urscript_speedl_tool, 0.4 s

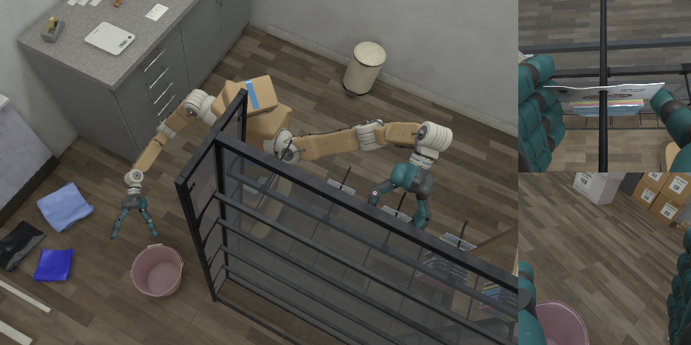R -481 1692 551, 11 23 -97, -91 -38 -19, 156, tips 0 -96 181, 43 93 184, 14 93 184, -14 93 184, -43 93 184. L 462 1021 391, -28 71 -65, -89 7 46, 102, tips 0 65 180, 43 -62 183, 14 -62 183, -14 -62 183, -43 -62 183. Camera 2385, 5 88 46, 100 -6 0

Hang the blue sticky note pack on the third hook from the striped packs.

speedl(in_tool([0.000, 0.000, 0.000, 0.00, 0.00, 0.00]), a=5) # right
rq_move(0) # right
set_thumb([0.000, 0.000, 0.000]) # right
set_index([0.000, 0.000, 0.000]) # right
set_middle([0.000, 0.000, 0.000]) # right
set_ring([0.000, 0.000, 0.000]) # right
set_little([0.000, 0.000, 0.000]) # right
speedl(in_tool([-0.002, -0.001, -0.010, 0.00, 0.02, 0.00]), a=5) # left
rq_move(88) # left
set_thumb([0.000, 0.000, 0.000]) # left
set_index([0.000, 0.000, 0.000]) # left
set_middle([0.000, 0.000, 0.000]) # left
set_ring([0.000, 0.000, 0.000]) # left
set_little([0.000, 0.000, 0.000]) # left
